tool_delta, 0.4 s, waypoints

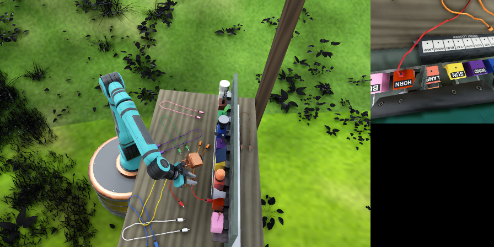R 60 1191 616, 74 66 10, -14 1 99, 28. Base. Camera 2198, 1 77 64, 100 -2 0

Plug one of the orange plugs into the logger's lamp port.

R490652574458498465500 B500500500
